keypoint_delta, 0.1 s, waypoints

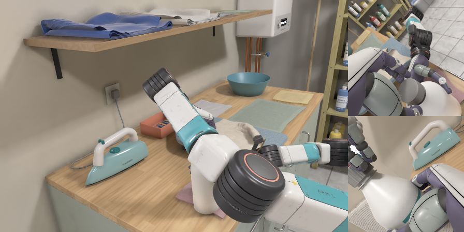R 65 485 705, -71 7 -71, -70 4 71, 72, tips 15 4 123, 21 93 122, 4 89 123, -13 89 120, -28 87 105. L 60 389 708, 4 100 -2, -82 2 -58, 50, tips 15 -15 122, 23 -80 123, 7 -81 123, -8 -31 77, -18 -32 69. Camera 1459, -2 39 92, 100 5 0

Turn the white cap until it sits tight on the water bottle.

R500499500491503510511501489t502545489i500483502m500486498r501494500l499499500 L500500496540498468462502532t500500500i500500500m500500500r500500500l500500502
